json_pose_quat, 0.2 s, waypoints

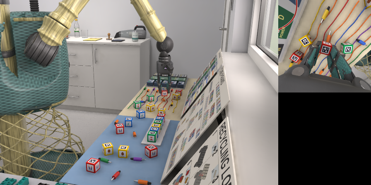R 660 -293 757, 0 0 -100, -96 27 -1, 29. Base. Camera 112 -1583 1168, 29 91 -29, 95 -30 0
{"arm": {"position": [0.660, -0.293, 0.757], "rotation": [0.000, -0.605, 0.796, -0.003], "gripper": 0.029}, "base": [0.000, 0.000, 0.000]}

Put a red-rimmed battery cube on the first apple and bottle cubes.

{"arm": {"position": [0.635, -0.342, 0.765], "rotation": [0.000, -0.592, 0.806, -0.003], "gripper": 0.021}}
